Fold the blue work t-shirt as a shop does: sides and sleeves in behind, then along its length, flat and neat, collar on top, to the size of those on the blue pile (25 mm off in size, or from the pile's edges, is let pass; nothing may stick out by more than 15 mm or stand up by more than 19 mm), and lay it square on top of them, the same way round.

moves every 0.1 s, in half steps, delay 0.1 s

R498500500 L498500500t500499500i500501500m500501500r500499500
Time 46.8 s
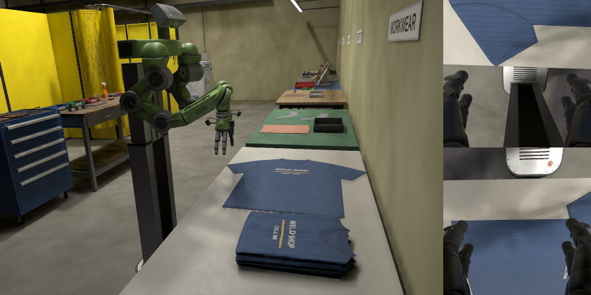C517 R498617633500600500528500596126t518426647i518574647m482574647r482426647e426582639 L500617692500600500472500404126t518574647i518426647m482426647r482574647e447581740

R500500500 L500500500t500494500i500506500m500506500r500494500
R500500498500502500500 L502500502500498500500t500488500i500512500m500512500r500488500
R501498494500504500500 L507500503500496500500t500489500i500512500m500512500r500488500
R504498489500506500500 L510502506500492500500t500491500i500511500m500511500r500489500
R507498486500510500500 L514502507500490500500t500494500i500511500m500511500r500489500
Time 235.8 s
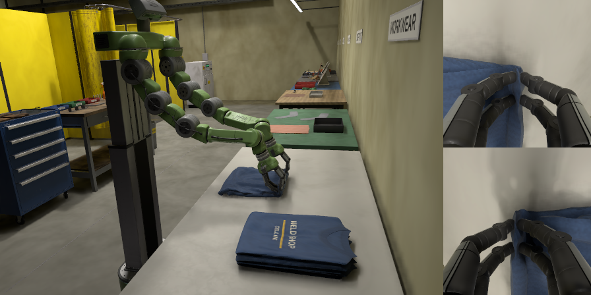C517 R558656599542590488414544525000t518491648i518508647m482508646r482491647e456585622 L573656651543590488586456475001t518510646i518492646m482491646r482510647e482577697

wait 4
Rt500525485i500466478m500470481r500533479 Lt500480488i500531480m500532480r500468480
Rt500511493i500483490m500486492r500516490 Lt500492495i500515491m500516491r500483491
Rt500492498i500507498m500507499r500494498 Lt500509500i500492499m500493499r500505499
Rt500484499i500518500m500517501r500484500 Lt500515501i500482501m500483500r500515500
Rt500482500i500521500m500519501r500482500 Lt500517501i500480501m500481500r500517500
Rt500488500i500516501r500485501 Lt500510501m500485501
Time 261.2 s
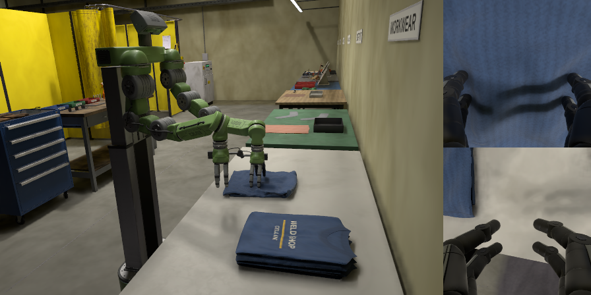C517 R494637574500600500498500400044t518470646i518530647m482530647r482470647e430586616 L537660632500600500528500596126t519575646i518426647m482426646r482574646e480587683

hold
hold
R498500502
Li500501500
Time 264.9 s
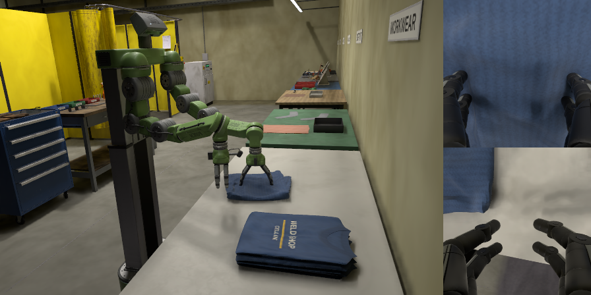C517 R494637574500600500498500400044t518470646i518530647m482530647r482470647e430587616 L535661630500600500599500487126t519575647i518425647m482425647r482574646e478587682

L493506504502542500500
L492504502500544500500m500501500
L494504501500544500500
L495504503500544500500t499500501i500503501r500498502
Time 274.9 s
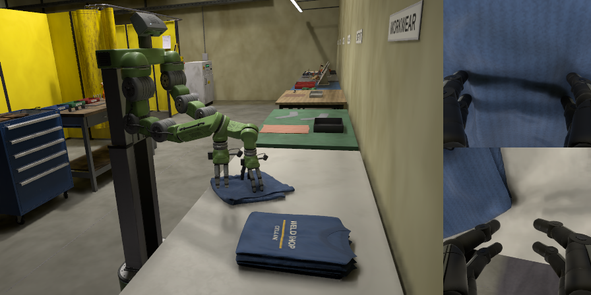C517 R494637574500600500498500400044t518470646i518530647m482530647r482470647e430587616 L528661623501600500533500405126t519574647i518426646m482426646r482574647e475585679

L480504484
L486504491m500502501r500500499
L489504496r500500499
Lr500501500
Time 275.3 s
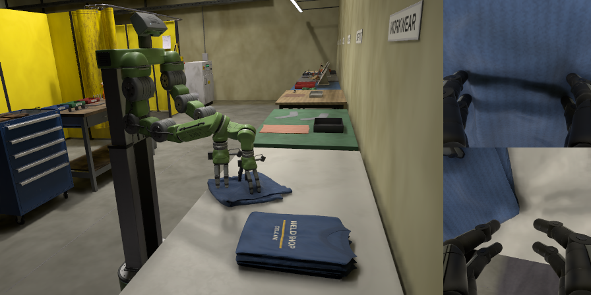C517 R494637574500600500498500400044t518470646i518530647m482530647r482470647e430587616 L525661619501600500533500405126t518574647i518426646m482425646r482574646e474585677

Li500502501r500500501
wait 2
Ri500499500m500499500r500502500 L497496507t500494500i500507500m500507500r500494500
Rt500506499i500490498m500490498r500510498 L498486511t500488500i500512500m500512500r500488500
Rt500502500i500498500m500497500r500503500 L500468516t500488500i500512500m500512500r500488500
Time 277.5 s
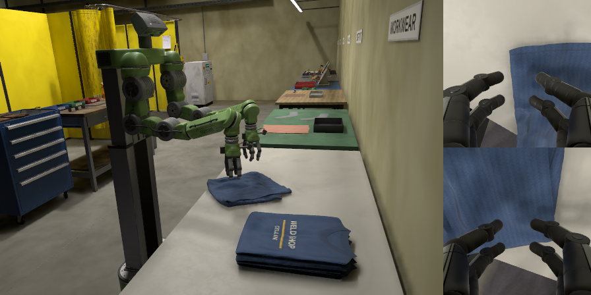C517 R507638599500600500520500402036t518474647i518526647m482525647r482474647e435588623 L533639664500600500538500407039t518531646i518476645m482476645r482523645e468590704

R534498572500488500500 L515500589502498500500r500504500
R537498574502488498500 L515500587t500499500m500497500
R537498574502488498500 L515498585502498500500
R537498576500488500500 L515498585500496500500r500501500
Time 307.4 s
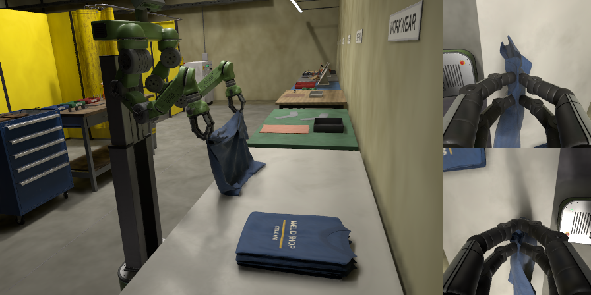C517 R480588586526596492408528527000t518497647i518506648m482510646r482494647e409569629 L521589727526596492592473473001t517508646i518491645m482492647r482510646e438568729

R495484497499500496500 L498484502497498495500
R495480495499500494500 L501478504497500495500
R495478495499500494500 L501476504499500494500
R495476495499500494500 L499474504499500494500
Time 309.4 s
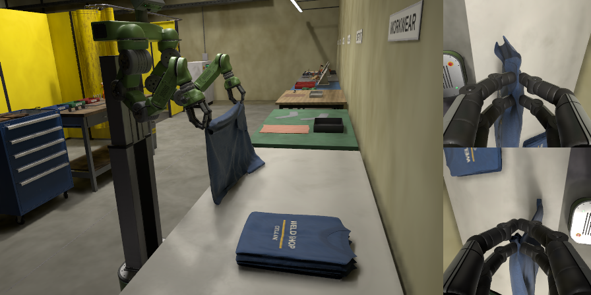C517 R479576583536592489411538526000t518497647i518506648m482510646r482494647e409567628 L522577729536593490589463474001t517508646i518491645m482492647r482510646e439565730

hold
hold
hold
B498500500
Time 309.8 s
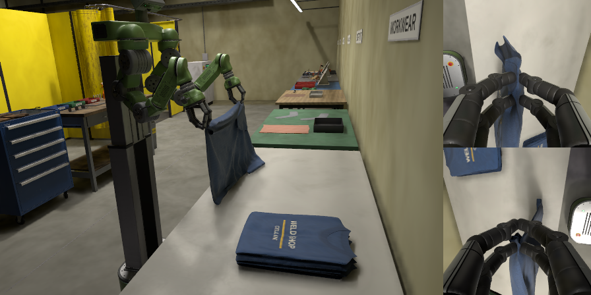C517 R479576583536593489411538526000t518497647i518506648m482510646r482494647e410567628 L522576729536593490589463474001t517508646i518491645m482492647r482510646e439565730

B489500500
B474500500
B459500500
R480492504 B450500500
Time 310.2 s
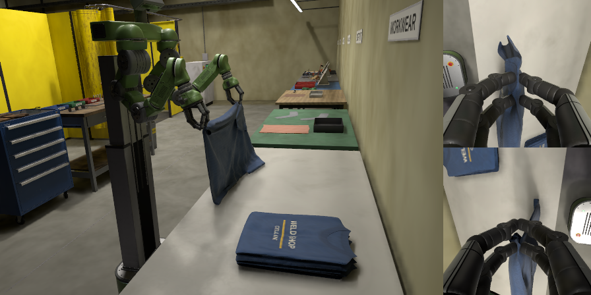C517 R474577585536593490411537526000t518497647i518506648m482510646r482494647e405567629 L518577730535593490589463474001t517508646i518491645m482492647r482510646e434565731

B448500500
B453500500
B464500500
B480500500
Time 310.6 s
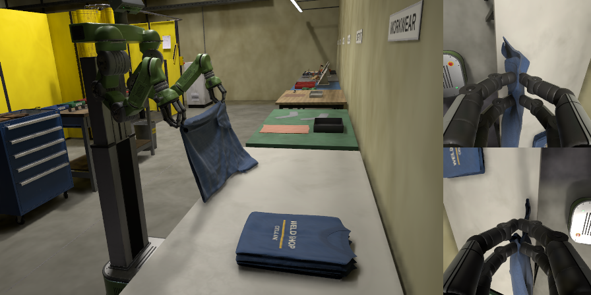C517 R449575591537592489412539526000t518497647i518506648m482510646r482494647e385567635 L493575737537592489589462474001t517508646i518491645m482492647r482510646e414565737

hold
hold
hold
hold
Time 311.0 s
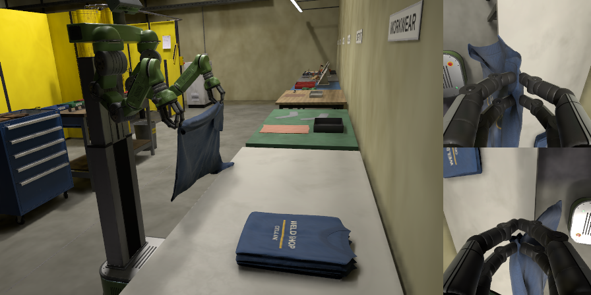C517 R450577591536593490411538526000t518497647i518506648m482510646r482494647e381567635 L494577737536593490589463474001t517508646i518491645m482492647r482510646e410565738

hold
hold
hold
hold
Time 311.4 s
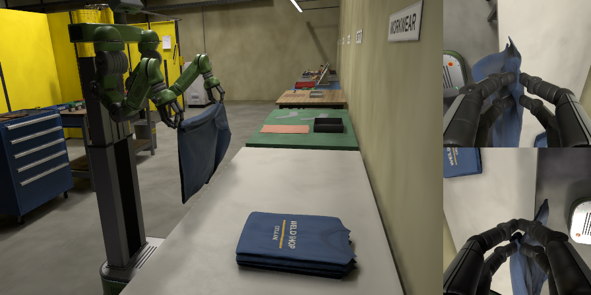C517 R448576592537592489411538526000t518497647i518506648m482510646r482494647e380567636 L492576737536593490589462474001t517508646i518491645m482492647r482510646e409565738

hold
hold
hold
R496502501 L496502501
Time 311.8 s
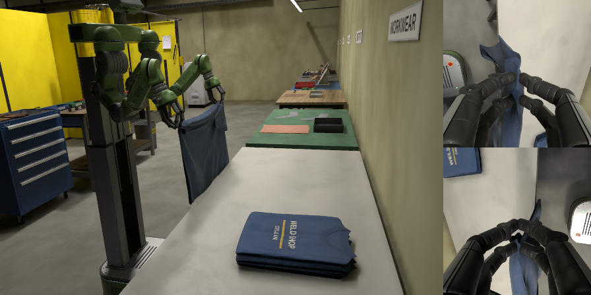C517 R450577591536593489411538526000t518497647i518506648m482510646r482494647e380567636 L493577737536593490589463474001t517508646i518491645m482492647r482510646e410565738

R492510502e500512500 L492510502e500512500
R494522501e500524500 L494522501e500524500
R498534500e502534500 L498534500e502534500
R500542500e500542500 L500542500e500542500
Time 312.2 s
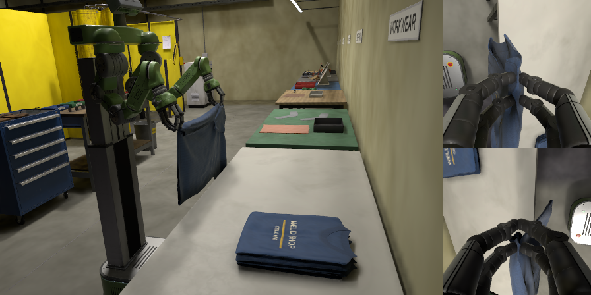C517 R449580592536593489411538526000t518497647i518506648m482510646r482494647e380570636 L493580737536593490589462474001t517508646i518491645m482492647r482510646e409568738

R500552500e500550500 L500552500e498550500
R498550500e500550500 L498550502e500550500
R498546500e500546500 L498546502e500546500
R496540501e500542500 L496540501e500542500
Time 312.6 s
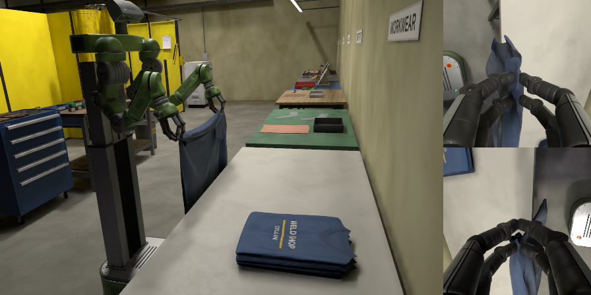C517 R449591591536593489411538526000t518497647i518506648m482510646r482494647e380580636 L493591737536593490589463474001t517508646i518491645m482492647r482510646e409578738

R496542501e500544500 L496540501e500544500
R498542500e502544500 L498542500e502544500
R498542500e502544500 L498542500e502544500
R498542500e500544500 L498542500e500544500
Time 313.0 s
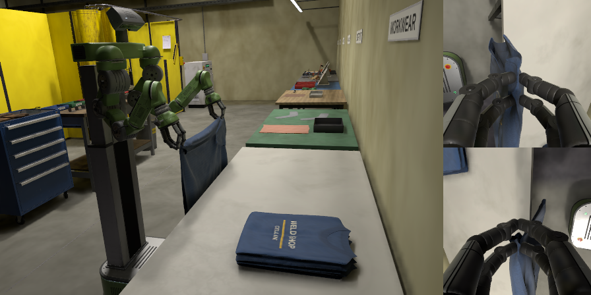C517 R449600592536593489411538526000t518497647i518506648m482510646r482494647e380589636 L493600737536593490589463474001t517508646i518491645m482492647r482510646e409587738

R498544500e500544500 L498542500e500544500
R498544500e500544500 L498544500e500544500
R498542500e500544500 L496542501e500544500
R498540500e500542500 L497540503e500544500
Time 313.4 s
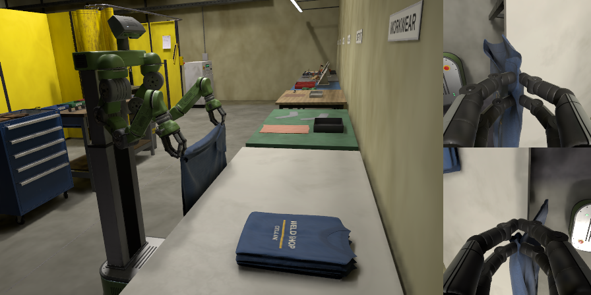C517 R449610592536593489411538526000t518497647i518506648m482510646r482494647e380599636 L493610737536593490589463474001t517508646i518491645m482492647r482510646e409597738

R498540500e500542500 L498540502e502542500
R496540501e500542500 L498540500e500542500
R496540501e500542500 L498540500e500542500
R498540500e500542500 L498540500e500542500
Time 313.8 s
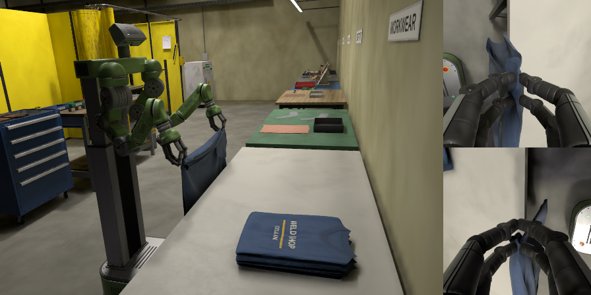C517 R449619592536593489411538526000t518497647i518506648m482510646r482494647e380608636 L493619737536593490589463474001t517508646i518491645m482492647r482510646e409606738

R498540500e500540500 L498540500e500542500
R498536500e502540500 L498536500e502540500
R498530500e502534498 L498530500e504534501
R498520500e503526497 L498520500e504526501
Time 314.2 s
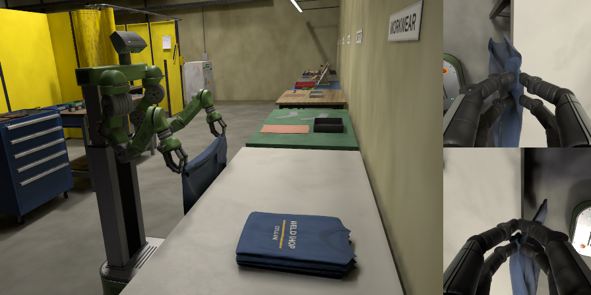C517 R449627592536593489411538526000t518497647i518506648m482510646r482494647e380617636 L493627737536593490589463474001t517508646i518491645m482492647r482510646e409614738

Re500512500
hold
R496500501e500500500 Le500500500
Re500502500
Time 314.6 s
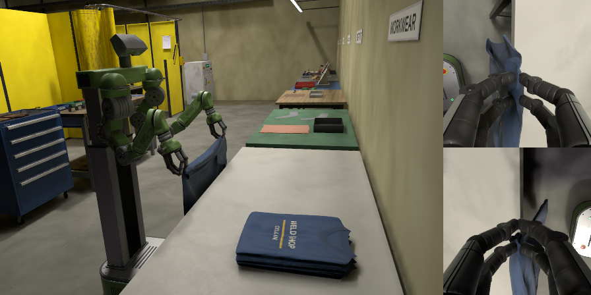C517 R449629592536593489411538526000t518497647i518506648m482510646r482494647e380620636 L493629737536593490589463474001t517508646i518491645m482492647r482510646e410618738

L498500502
hold
hold
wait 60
B505500500
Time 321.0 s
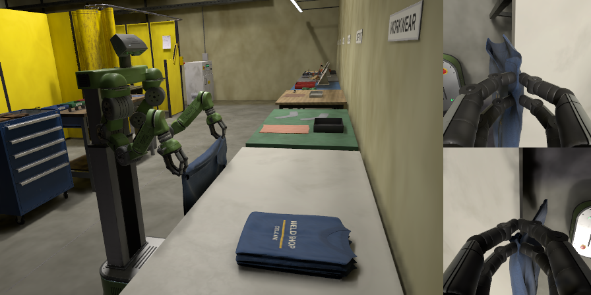C517 R449629592536593489411538526000t518497647i518506648m482510646r482494647e380620636 L493629737536593490589463474001t517508646i518491645m482492647r482510646e410618738

B517500500
B530500500
B537500500
B533500500
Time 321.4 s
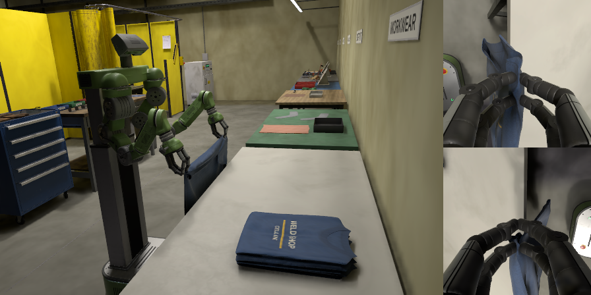C517 R453628590537592489412539526000t518497647i518506648m482510646r482494647e386620634 L497628736537592489589462474001t517508646i518491645m482492647r482510646e416618736

B520500500
hold
hold
hold
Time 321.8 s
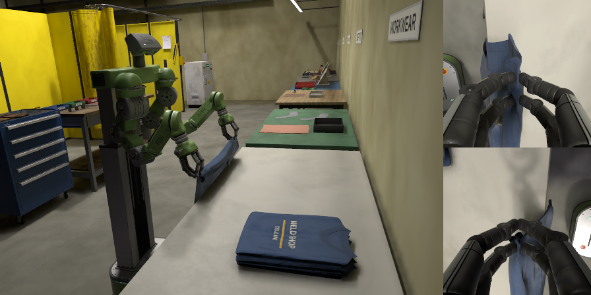C517 R466630587535593490411537526000t518497647i518506648m482510646r482494647e395620632 L510630732535593490589464474001t517508646i518491645m482492647r482510646e425618734

hold
hold
hold
hold
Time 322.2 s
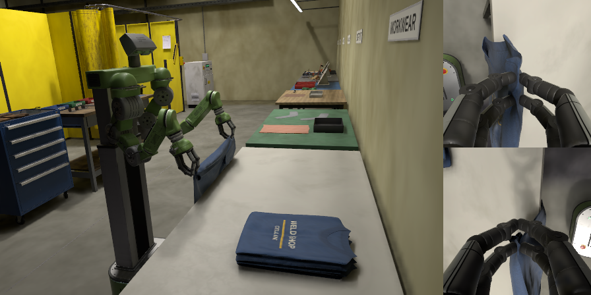C517 R463629588537592489411538526000t518497647i518506648m482510646r482494647e395620632 L507629733536593490589462474001t517508646i518491645m482492647r482510646e424618734

hold
L492496502
hold
hold
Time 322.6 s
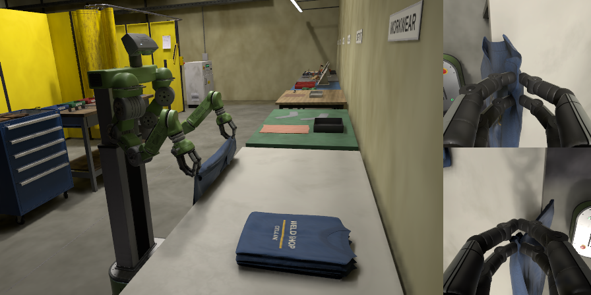C517 R464629588536593489411538526000t518497647i518506648m482510646r482494647e395620632 L508629733536593490589463474001t517508646i518491645m482492647r482510646e424618734

R504502499 L504500499
R504502499 L504500499
R506502499 L508502498
R509504496 L512506497
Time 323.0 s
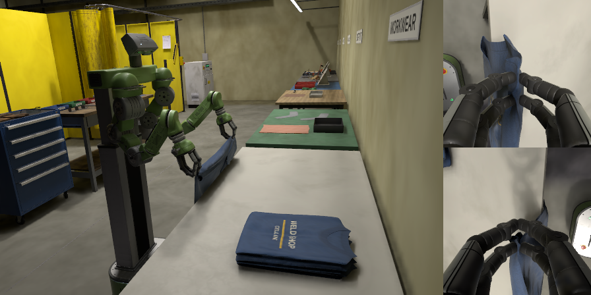C517 R464629587536593489411538526000t518497647i518506648m482510646r482494647e395620631 L508629733536593490589463474001t517508646i518491645m482492647r482510646e425618734

R517508494 L517508494
R523512493 L525510492
R531512491500500500500 L531514491
R534514488 L535516490
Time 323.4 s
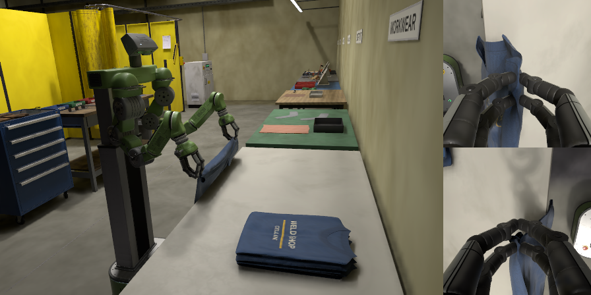C517 R468631586536593489411538526000t518497647i518506648m482510646r482494647e398621629 L512631732536593490589463474001t517508646i518491645m482492647r482510646e428619734

R538516488 L540516487
R540518487 L544518486
R546520486 L548520485
R550522485 L552520485
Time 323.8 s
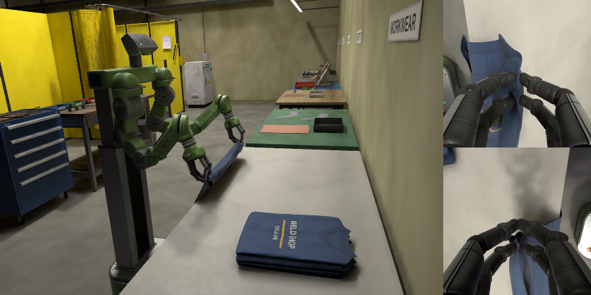C517 R477635584536593490411537526000t518497647i518506648m482510646r482494647e404623626 L521635729536593490589463474001t517508646i518491645m482492647r482510646e435621733

R554524484 L556522484
R556524484 L558524483
R558524483 L562524482
R560524483 L564524482499500496500
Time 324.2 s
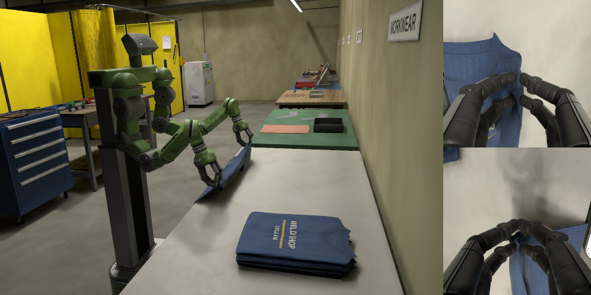C517 R488640580536593490411537526000t518497647i518506648m482510646r482494647e412625622 L533640725535593490589463474001t517508646i518491645m482492647r482510646e445622732

R562526482 L564526482
R564526482497500497500 L564526482499500496500
R564526482497500495500 L566526482499500494500
R563524480499500494500 L566524482
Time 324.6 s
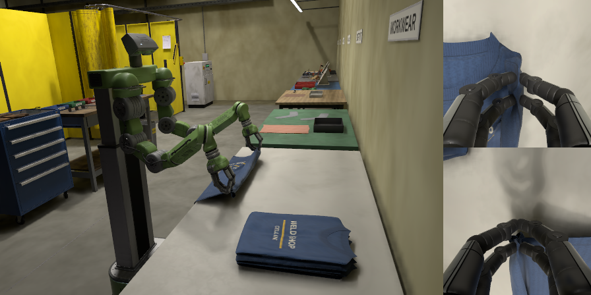C517 R502646576536593490411537526000t518497647i518506648m482510646r482494647e421624618 L547646721536593489589462474001t517508646i518491645m482492647r482510646e455621731

R563522480499500494500 L564522482499498494500
R564518482 L564518482
R562516482499500494500 L562516482497500495500
R560512483 L562512482497500495500
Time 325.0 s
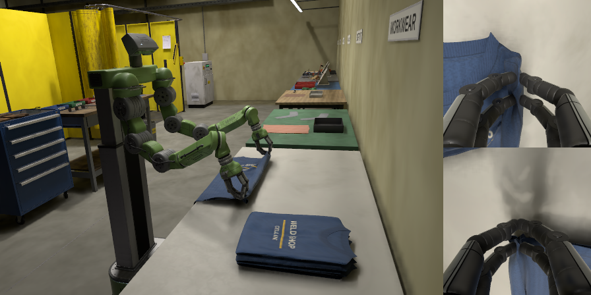C517 R516651572538592489412540526000t518497647i518506648m482510646r482494647e429622614 L561651717538592489588460474001t517508646i518491645m482492647r482510646e464619729

R556512484497500495500 L558512483499500494500
R554510484497500495500 L556510484499500494500
R550510485499500494500 L552508486499498494500
R546506486 L548506487499498494500
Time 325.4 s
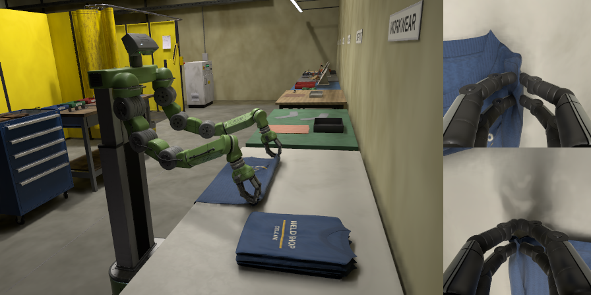C517 R529654568540591488413542525000t518497647i518506648m482510646r482494647e437618611 L575654713540591488587458474001t517508646i518491645m482492647r482510646e474613727

R542506487499502494500 L543506489499500494500
R539504489 L539504489
R533504491497500497500 L535502490499500496500
R528500490497500497500 L531502491499500496500
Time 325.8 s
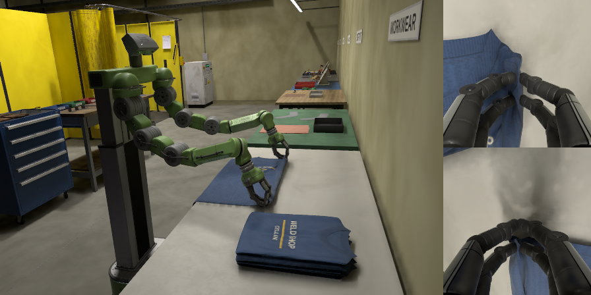C517 R539656565543590488414545525000t518497647i518506648m482510646r482494647e444613608 L585656710543590487586455475001t517508646i518491645m482492647r482510646e481607726

R523500493499500496500 L523502493499500496500
R518500496 L517498494499498496500
R510500498500500498500 L511498495
R505498497 L508498498500500498500
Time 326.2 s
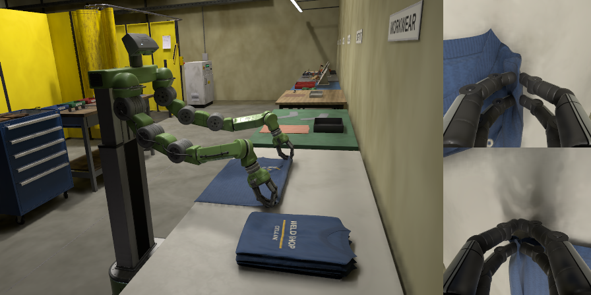C517 R544657564544589487415546525000t518497647i518506648m482510646r482494647e448609607 L591657708544589487585454475001t517508646i518491645m482492647r482510646e485603725

R502498500
hold
hold
hold
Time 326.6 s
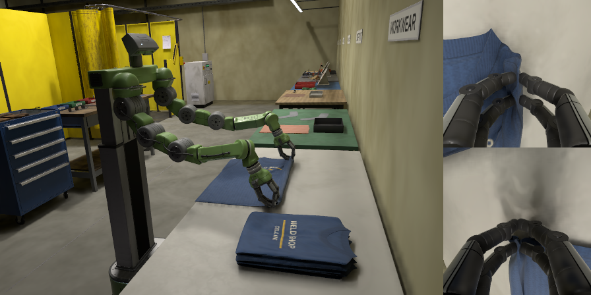C517 R546657563545588487415547525000t518497647i518506648m482510646r482494647e449608607 L592657708545588487585453475001t517508646i518491645m482492647r482510646e487601725

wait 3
Rt500523485i500465476m500470482r500532479 Lt501479488i500529483m500531480r500468481
Rt500507493i500484488m500485492r500514490 Lt501493494i500513492m500514490r500485491
Rt500488498i500509497m500507499r500490498 Lt501511500i500492500m500491499r500507499
Rt500482500i500521499m500517501r500480500 Lt501518500i500481501m500481500r500517500
Rt500483501m500520502r500478500 Lt501519501i500478503m500479501r500520501
